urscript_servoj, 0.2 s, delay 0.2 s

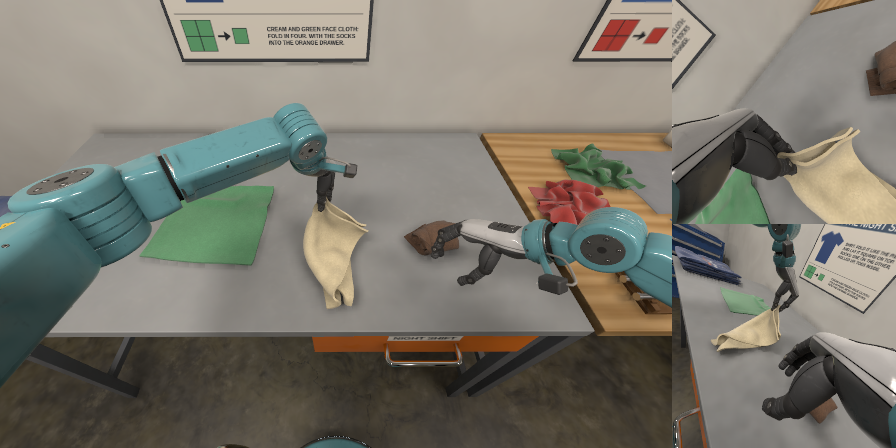R joints 32 67 -42 118 77 -42 7, 428 -214 946, -5 31 -95, 82 55 14, 48, tips 15 16 125, 21 80 126, 4 78 126. L joints 80 11 -81 67 55 -70 47, 593 27 948, -17 3 -98, -96 21 17, 0, tips 12 -36 126, 21 -49 125, 4 -52 126. Torso joints 344. Base. Head 0 49. Camera 134 0 1398, 66 0 -75, 0 -100 0
servoj([0.5600, 1.1620, -0.7302, 2.0616, 1.3368, -0.7330, 0.1266]) # right
rq_move(127) # right
set_thumb([0.015, 0.016, 0.125]) # right
set_index([0.021, 0.080, 0.126]) # right
set_middle([0.004, 0.078, 0.126]) # right
servoj([1.4005, 0.1913, -1.4145, 1.1735, 0.9535, -1.2224, 0.8142]) # left
rq_move(255) # left
set_thumb([0.012, -0.036, 0.126]) # left
set_index([0.021, -0.049, 0.125]) # left
set_middle([0.004, -0.052, 0.126]) # left
set_torso([0.344])
set_base([0.000, 0.000, 0.0000])
set_head([0.0014, 0.8498])

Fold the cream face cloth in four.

servoj([0.6941, 1.0015, -0.7694, 1.8898, 1.4120, -0.8352, 0.2224]) # right
rq_move(173) # right
set_thumb([0.016, 0.029, 0.123]) # right
set_index([0.021, 0.067, 0.125]) # right
set_middle([0.004, 0.072, 0.125]) # right
servoj([1.4016, 0.1916, -1.4136, 1.1741, 0.9554, -1.2243, 0.8133]) # left
set_thumb([0.021, -0.081, 0.102]) # left
set_index([0.018, -0.023, 0.110]) # left
set_middle([0.005, -0.036, 0.118]) # left
